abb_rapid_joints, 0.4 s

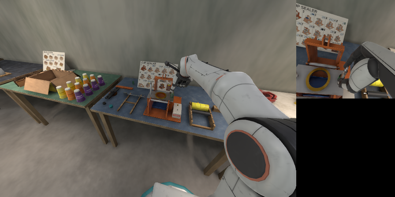R joints -13 6 91 -22 48 28, 701 163 214, 12 28 -95, 95 -30 3, 22, tips 21 36 177, 21 97 178, 9 62 105, -14 57 94, -30 55 84. Torso joints 265. Base. Head 15 37. Camera 25 179 606, 77 21 -60, 26 -97 0
MoveAbsJ [-13.0,6.0,91.0,-21.6,48.1,27.9], vmax, fine, tool0;
g_MoveTo 21.8;
Set_thumb [21.4,36.0,176.8];
Set_index [21.3,96.7,178.1];
Set_middle [9.3,61.6,105.0];
Set_ring [-14.1,57.1,93.6];
Set_little [-29.9,55.5,84.2];
Set_torso [265.0];
Set_base [0.0,0.0,0.0];
Set_head [15.1,37.0];

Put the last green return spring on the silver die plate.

MoveAbsJ [-15.6,7.3,84.4,-28.7,55.8,33.1], vmax, fine, tool0;
Set_thumb [21.7,35.9,176.7];
Set_index [21.5,96.5,178.0];
Set_middle [9.2,62.2,104.9];
Set_ring [-14.2,57.4,93.4];
Set_little [-30.1,55.6,83.4];
Set_base [0.1,0.0,0.0];
